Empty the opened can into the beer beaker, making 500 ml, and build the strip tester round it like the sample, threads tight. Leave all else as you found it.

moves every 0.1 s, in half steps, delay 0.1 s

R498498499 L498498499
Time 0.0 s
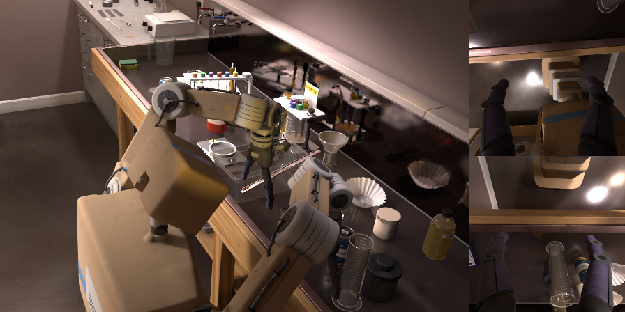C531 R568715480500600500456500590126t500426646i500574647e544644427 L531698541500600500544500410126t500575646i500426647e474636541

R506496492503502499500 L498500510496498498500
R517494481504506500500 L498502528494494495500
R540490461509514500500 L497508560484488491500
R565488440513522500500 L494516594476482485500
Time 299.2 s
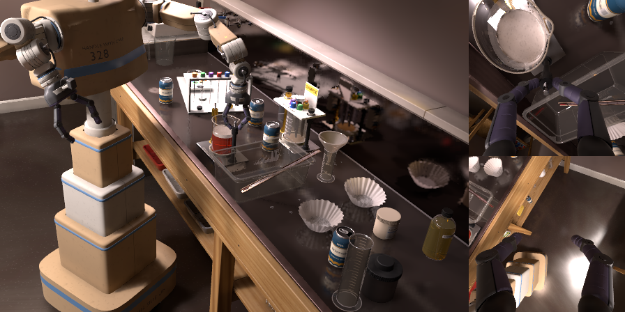C531 R409674568554582483447518417084t500449646i500550646e322634585 L519725687500600500599500490018t500516645i500482646e487639727

L496496504498528500500
L496496504498528500500
L497496506500526498500
L497496506500526498500
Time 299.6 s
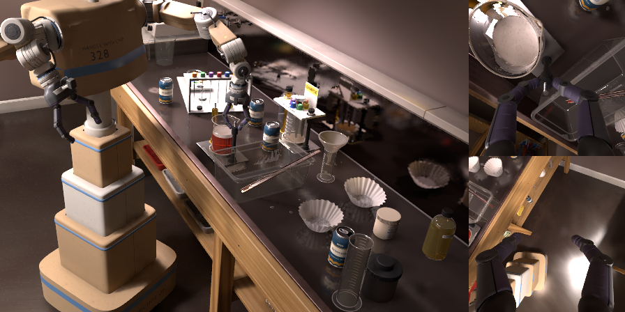C531 R409674569554582483447518417084t500449646i500550646e322634585 L519725687500600500596500471018t500516645i500482646e487638728

L497496506500522500500
L496496504500518500500
L496496502500512500500
hold
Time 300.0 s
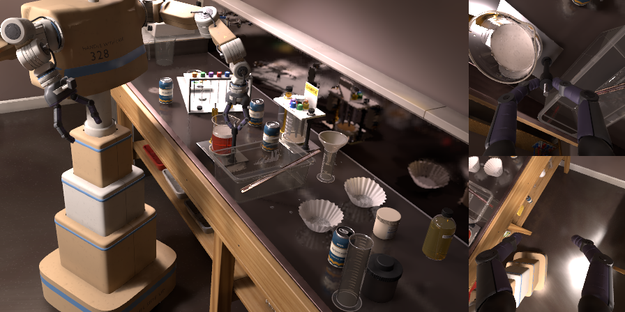C531 R409674569554582483447518417084t500449646i500550646e322634585 L519725687500600500592500461017t500516645i500482646e487638728

hold
L496496502498520500500
L496496502498534500500
L496496502500528500500
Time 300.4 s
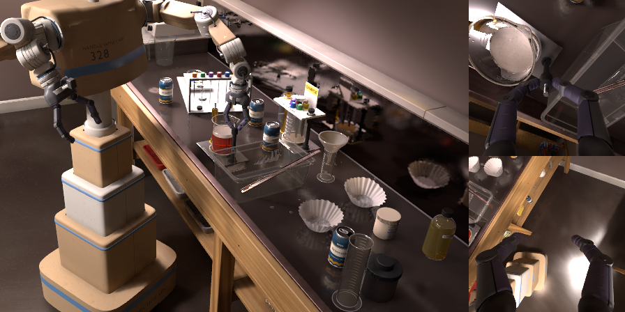C531 R409674569554582483447518417084t500449646i500550646e322634585 L519725687500600500588500453017t500516645i500483646e487638729

hold
hold
Lt500478489i500532483
Lt500492497i500512496
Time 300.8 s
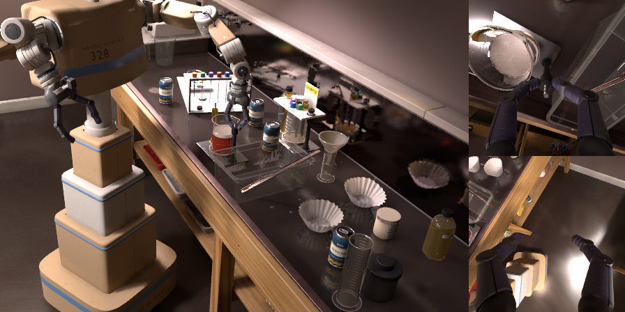C531 R409674569554582483447518417084t500449646i500550646e322634585 L520725687500600501584500446016t500516645i500483646e487637728

Lt500501500i500499500
Lt500503500i500497500
Lt500505500i500496500
Lt500506500i500495500
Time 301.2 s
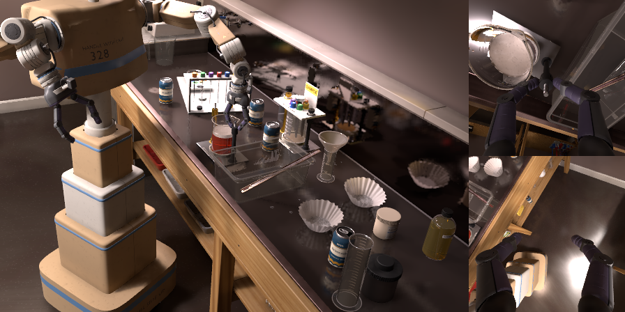C531 R409674568554582483447519417084t500449646i500550646e322634585 L519725687500600500584500445024t500519645i500479646e487637728

Lt500506500i500495500
L497498506i500497500
L497496506t500502501i500499500
L497488506t500500501
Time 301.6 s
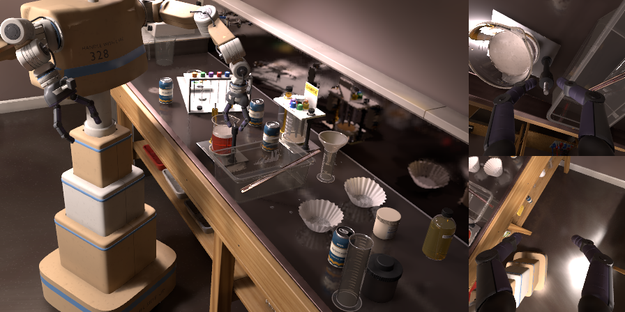C531 R409674568554582483447519417084t500449646i500550646e322634585 L519725687500600500584500445033t500525645i500475646e487637728

L497478506
L498462504
L498452504
L497458506
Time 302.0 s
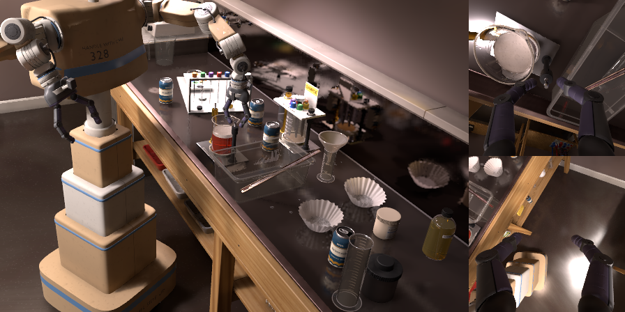C531 R409674568554582483447518417084t500449646i500550646e322634585 L519719687500600500584500445033t500525646i500475646e487634729

L497470506
hold
hold
L496498504
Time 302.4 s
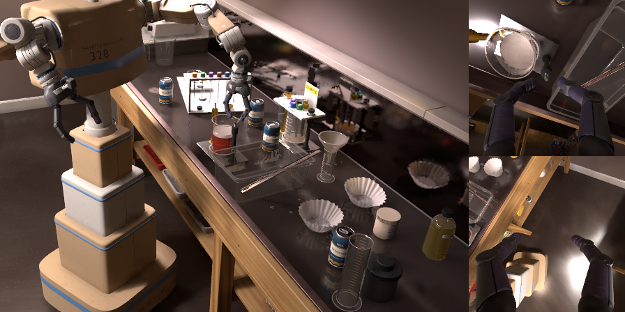C531 R409674568554582483447518417084t500449646i500550646e322634585 L519714687500600500584500445033t500525646i500475646e487630729

hold
L499496508t500506500i500494500
L504494520498498502500t500518500i500482500
L512488535496498504500t500529500i500471500
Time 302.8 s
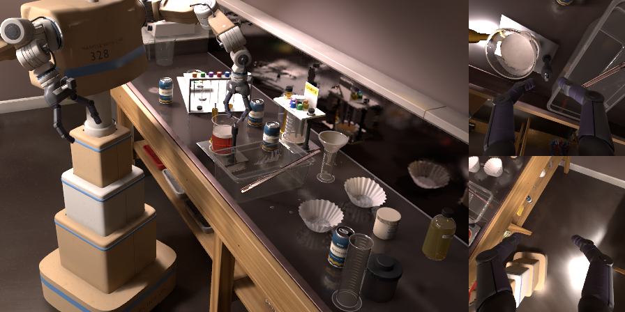C531 R409674568554582483447519417084t500449646i500550646e322634585 L519714687500600500584500446038t500528646i500473646e487630729

L525478564493496507500t500536500i500464500
L537470591491492509500t500531500i500466500
L545466608489488511500i500476499
L546466614489486511500i500488499
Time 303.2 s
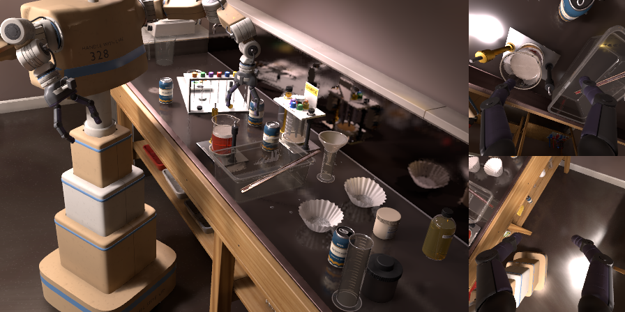C531 R409674569554582483447519417084t500449646i500550646e322634585 L526710701495600495586502449118t500568647i500433647e493627742

L542470618489484509500t500506499e517484589
L538474619489482507500t500504499e509484592
L530484616488482505500t500502499e505494586
L525492610490484505500e502506574
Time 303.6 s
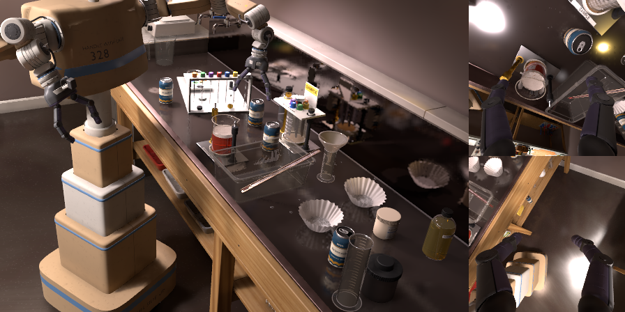C531 R409674569554582483447519417084t500449646i500550646e322634585 L535704725490598485592503460126t500575646i500426647e497623763

L518500583494488503500
L511502551498492500500
L502500524500496500500
hold
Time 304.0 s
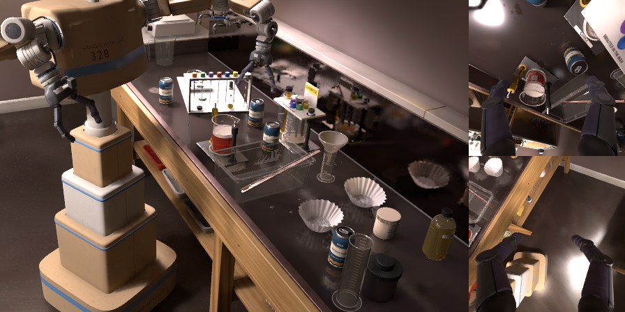C531 R409674569554582483447518417084t500449646i500550646e322634585 L539704740490597480594503467126t500575646i500426647e497624777

hold
hold
hold
hold
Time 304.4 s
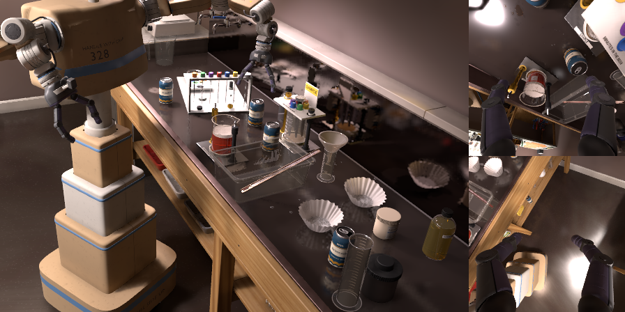C531 R409674569554582483447518417084t500449646i500550646e322634585 L539704740489597480594504467126t500575646i500426647e497624777

L496498500
L498498498
hold
hold
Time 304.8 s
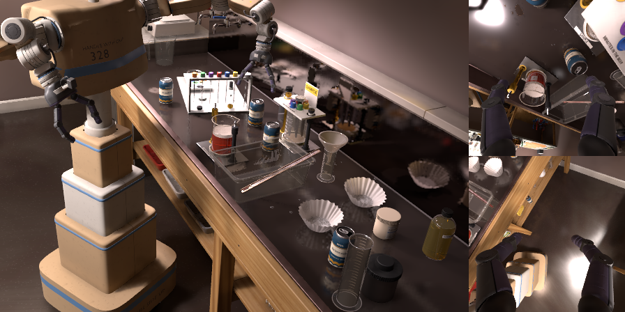C531 R409674569554582483447518417084t500449646i500550646e322634585 L539704740489597480594504467126t500575646i500426647e497625777

L496498502
hold
B498500505
B491500519
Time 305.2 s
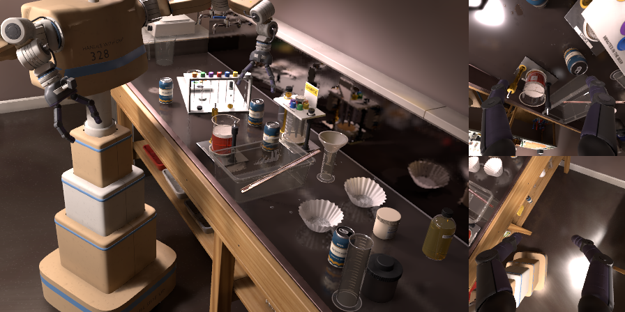C531 R409674569554582483447518417084t500449646i500550646e322634585 L539704740489597480594504467126t500575646i500426647e497625777

B482499537
B476498550
B473498556
B475498553
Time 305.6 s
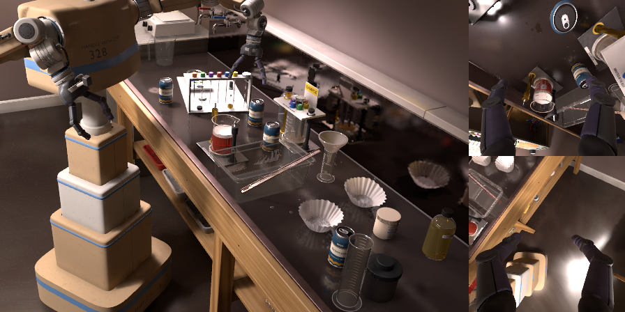C531 R420674579556582491459518411084t500449646i500550646e332634582 L525704766492597479598503481126t500575646i500426647e479624797

B480499543
B489499523
B495502514
B495508521
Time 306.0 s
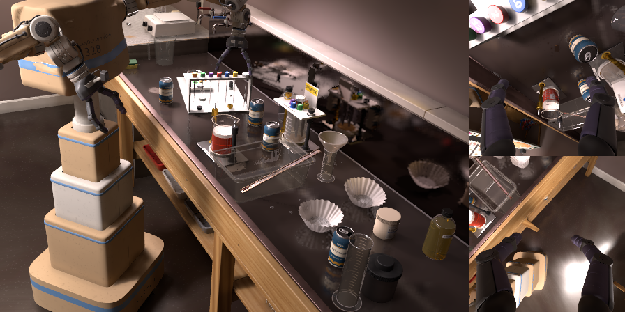C531 R427674585557582496467518408084t500449646i500550646e340634581 L516704781494597478599504489126t500575646i500426647e467625807

B492514538
B488518551
B487520556
B488518550
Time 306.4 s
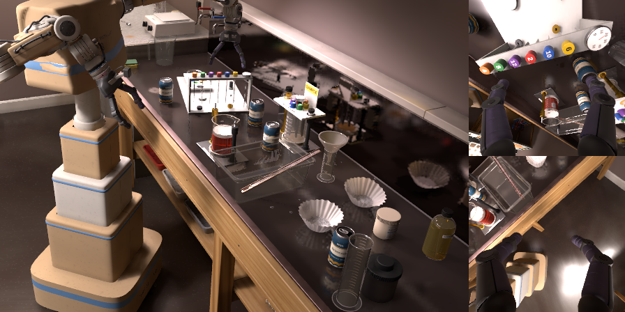C531 R443674603557582503479518404084t500449646i500550646e356634587 L504704809497597478600504503126t500575646i500426647e452625829

B492514538
B496507519
hold
hold
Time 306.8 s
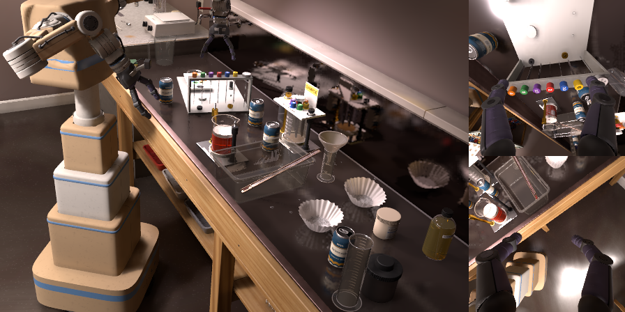C531 R451674613556582507486518403084t500449646i500550646e365634590 L497704822499597477599504510126t500575646i500426647e444625838

hold
hold
hold
hold
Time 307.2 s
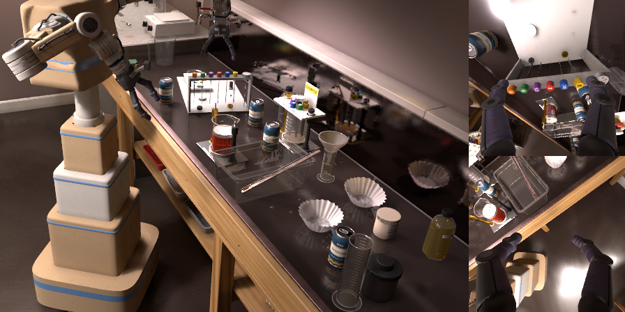C531 R450674612556582507486518403084t500449646i500550646e365634590 L497704821499598478599504510126t500575646i500426647e444625838

hold
hold
L494504513500498500500
L487514532500496500500
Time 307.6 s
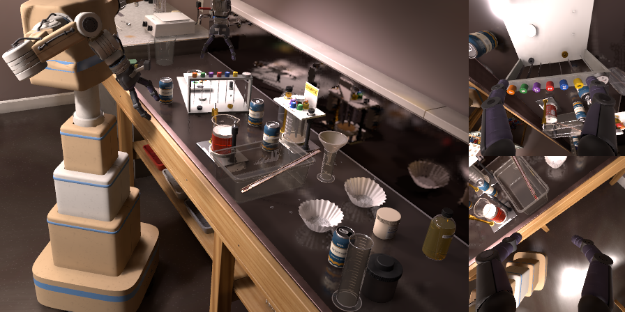C531 R450674612556582507486518403084t500449646i500550646e365634590 L498704821499597478599504510126t500575646i500426647e444625838

L478530558499492502500
L471546581501490503500
L465558592504490501500
L460564594506490500500
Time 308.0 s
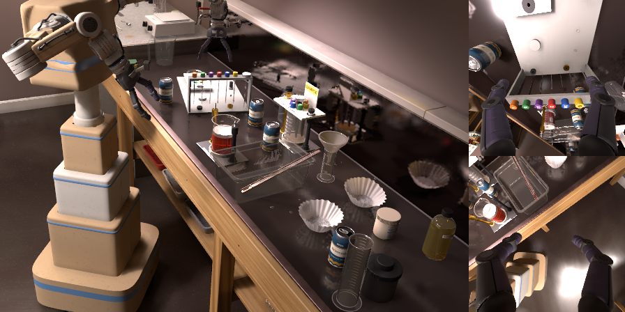C531 R450674612556582507486518403084t500449646i500550646e365634590 L493712835498598478599505515126t500575646i500426647e442628843

L458568593508492501500
L456566593511494499500
L453566590513496498500e473544531
L450566591515496499500e474546527
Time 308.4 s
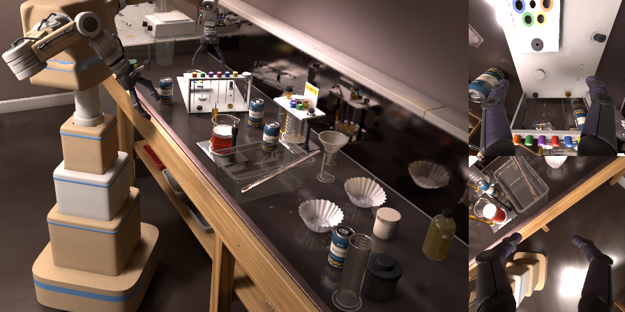C531 R450674612556582507486518403084t500449646i500550646e365634590 L485727855499599484598504521126t500575646i500426647e436636851

L450564591517498499500
L452562585518500498500
L457558572515502499500
L468548550513502500500
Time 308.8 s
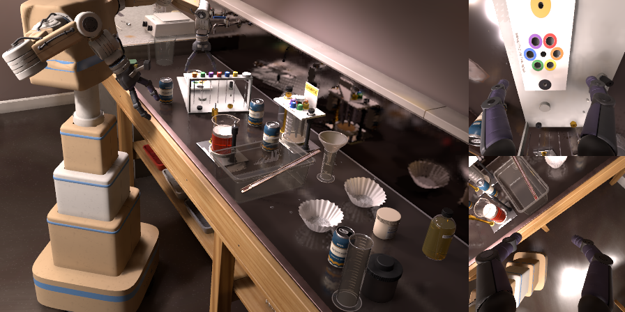C531 R450674612556582507486518403084t500449646i500550646e365634590 L474743875500600497598501522126t500575646i500426647e430646857

L483536526
L491524508
L496514499501500498500
L498506499
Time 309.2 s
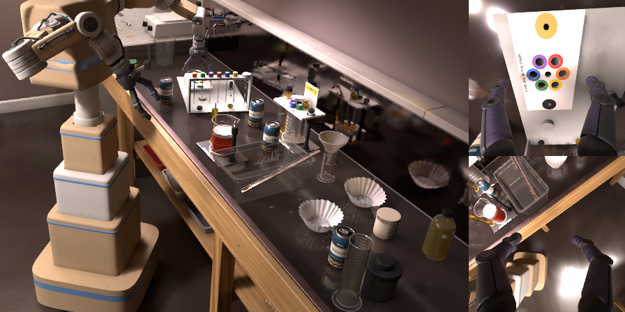C531 R451674612556582507486518403084t500449646i500550646e365634590 L472749879499600500598501521126t500575646i500426647e430649857

L498502499
hold
hold
hold
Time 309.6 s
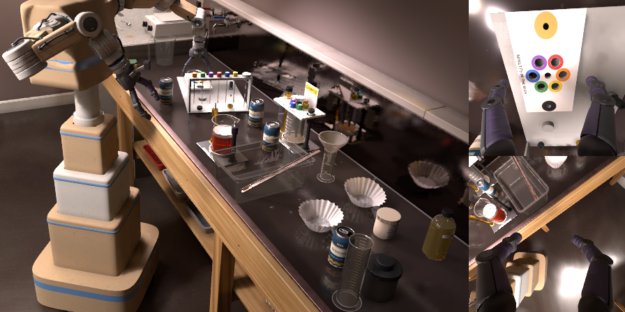C531 R450674612556582507486518403084t500449646i500550646e365634590 L472750879500600500598500521126t500575646i500426647e430650857

hold
hold
hold
hold
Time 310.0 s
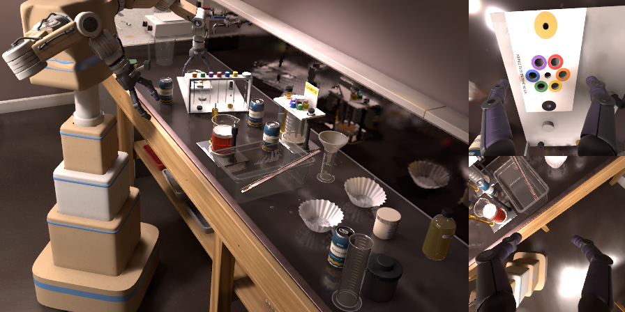C531 R450674612556582507486518403084t500449646i500550646e365634590 L472750879500600500598500521126t500575646i500426647e430650857

L499500497
L499506497
L498516499
L498526499
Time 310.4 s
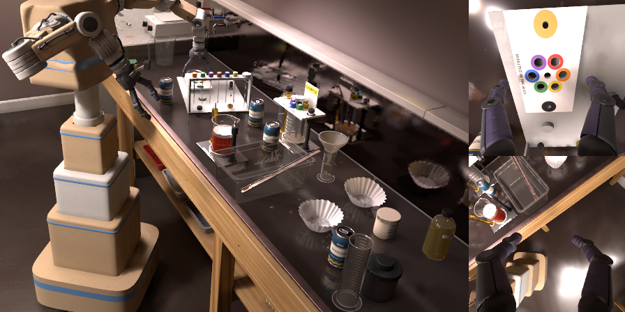C531 R450674612556582507486518403084t500449646i500550646e365634590 L472751879500600500598500521126t500575646i500426647e430650856

L498528499
L498526499
L498516499
L498506499
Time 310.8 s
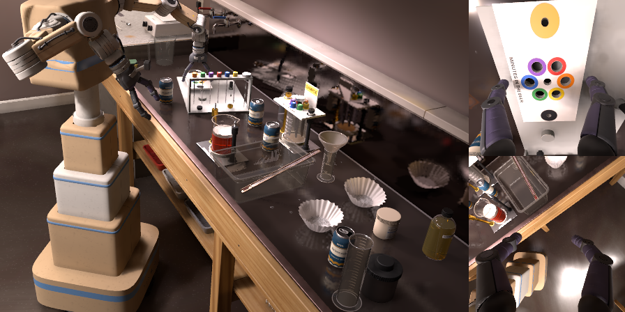C531 R450674612556582507486518403084t500449646i500550646e365634590 L472757879500600500598500521126t500575646i500426647e432655853

hold
hold
hold
Lt500494500i500505500
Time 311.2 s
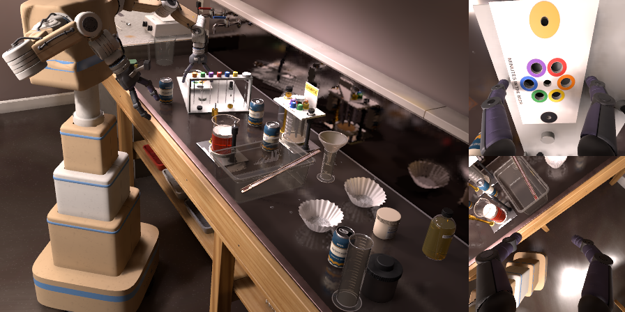C531 R450674612556582507486518403084t500449646i500550646e365634590 L472758879500600500598500521126t500575646i500426647e432657853

hold
Lt500494500i500505500
Lt500496500i500504499
Li500504500
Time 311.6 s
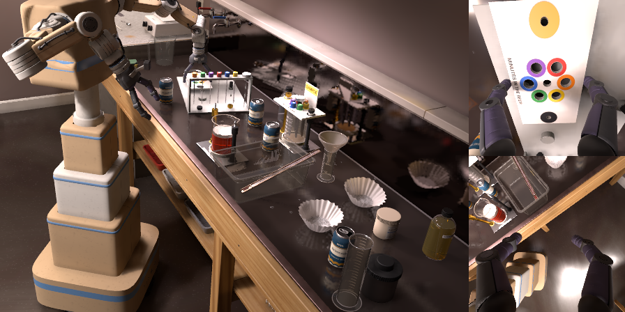C531 R450674612556582507486518403084t500449646i500550646e365634590 L472758879500600500598500521119t500568646i500432647e432656853

Lt500502501i500505500
Lt500495502i500511503
Lt500479504i500532504
Lt500463502i500550499
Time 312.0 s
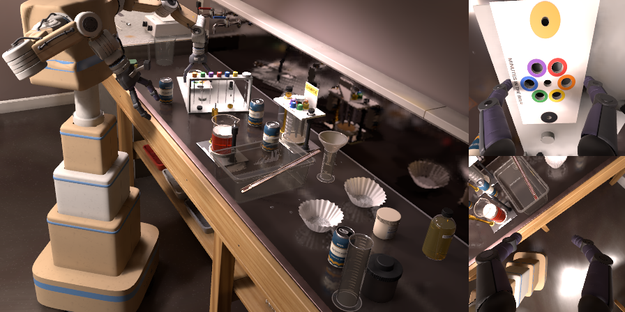C531 R450674612556582507486518403084t500449646i500550646e365634590 L472758879500600500598500521115t500568647i500436647e432656853

Lt500461501i500555496
Lt500460500i500556495
L496494499
L496482499
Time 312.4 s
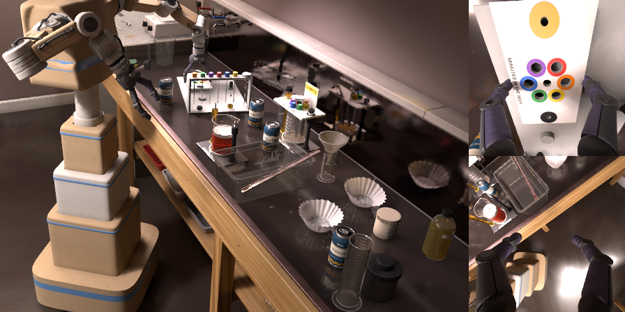C531 R450674612556582507486518403084t500449646i500550646e365634590 L472758879500600500598500521113t500566647i500436647e432656853

L498464499t500462500
L499444497
L496424499
L496416499
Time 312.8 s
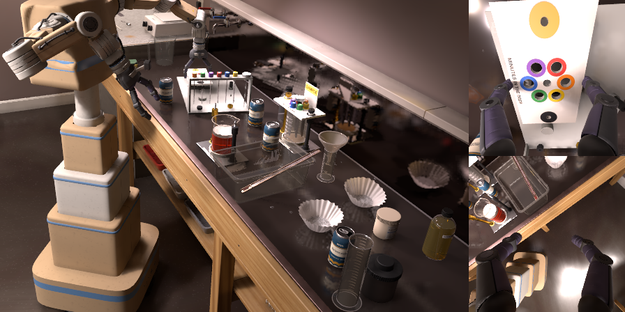C531 R451674612556582507486518403084t500449646i500550646e365634590 L472748879500600500598500521113t500566646i500436647e429649857

L496416499500498500500
L497432497
L497450497
L496472499
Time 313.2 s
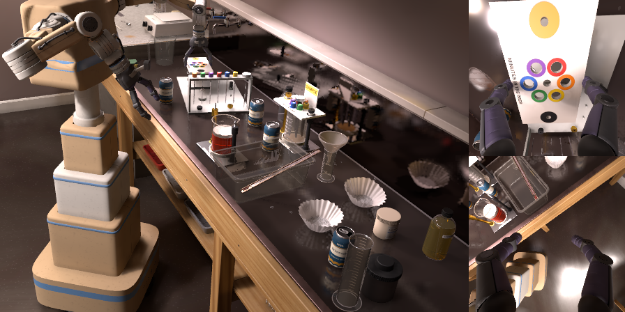C531 R450674612556582507486518403084t500449646i500550646e365634590 L472735879500600500597500522113t500566646i500436647e426642860

L496488499
hold
hold
R496494499 L498492499
